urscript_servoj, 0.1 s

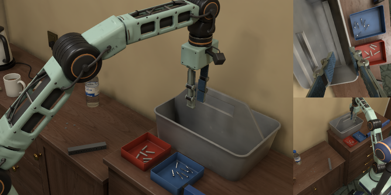R joints 24 36 10 47 -5 93 -106, 596 -196 376, 7 -1 -100, -100 1 -7, 36. Torso joints 332. Camera -204 -720 922, 64 58 -50, 69 -73 4
servoj([0.4202, 0.6270, 0.1698, 0.8255, -0.0852, 1.6286, -1.8571])
rq_move(188)
set_torso([0.332])

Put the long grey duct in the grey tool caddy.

servoj([0.4215, 0.6161, 0.1707, 0.8306, -0.0837, 1.6419, -1.8569])
